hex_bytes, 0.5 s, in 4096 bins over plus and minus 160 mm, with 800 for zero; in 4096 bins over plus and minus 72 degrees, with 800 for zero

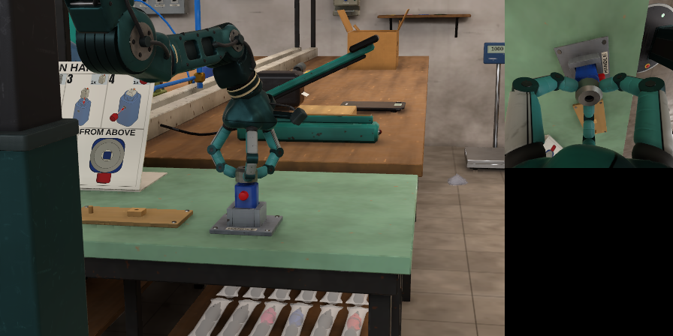R -16 308 1405, -7 100 -6, -79 -9 -60, 35, tips 0 -26 136, 22 13 136, -22 13 136. Base. Camera 393, 0 20 98, 100 2 0

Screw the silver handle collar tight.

7FC8048087FB78BC96DDB80080D8007F57FC7F48117F77FB800800800
